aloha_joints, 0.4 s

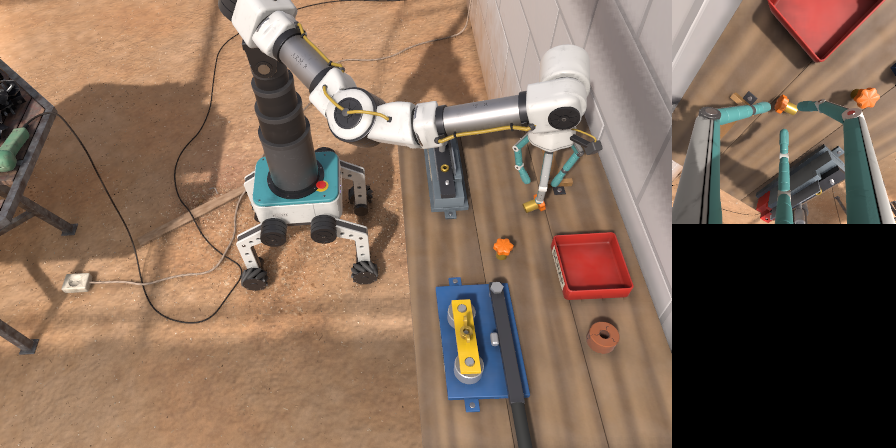R joints 65 55 -30 56 -124 106 -27, 615 -549 925, 4 2 -100, -97 -23 -4, 47, tips 0 -30 199, 26 15 200, -26 15 200. Torso joints 322. Base. Camera 294 -1316 1865, -8 60 -80, 99 0 -11
[1.130, 0.957, -0.516, 0.979, -2.166, 1.855, -0.465, 0.27, 0.000, -0.030, 0.199, 0.026, 0.015, 0.200, -0.026, 0.015, 0.200, 0.322, 0.000, 0.000, 0.000]

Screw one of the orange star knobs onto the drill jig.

[1.165, 0.928, -0.547, 0.932, -2.204, 1.874, -0.484, 0.27, 0.000, -0.030, 0.199, 0.026, 0.015, 0.200, -0.026, 0.015, 0.200, 0.322, 0.000, 0.000, 0.000]
